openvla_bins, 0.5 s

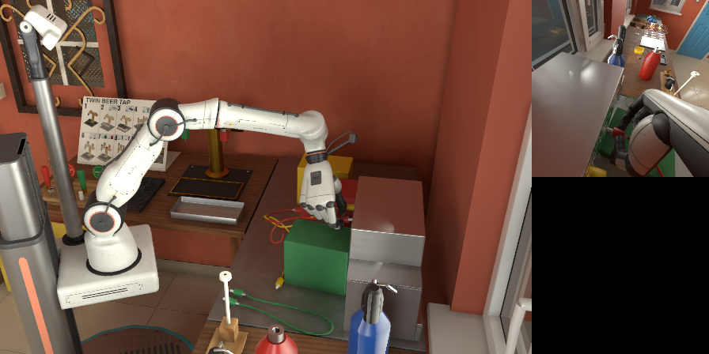R 225 132 1580, 44 74 50, -29 65 -71, 2, tips 24 49 154, 26 81 157, 9 64 89, -14 61 79, -32 60 72. Base. Camera 1072, -2 -88 -48

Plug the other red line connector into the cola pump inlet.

127 127 128 128 128 128 0 127 117 136 125 138 137 128 129 126 127 129 126 128 129 126 128 128 128
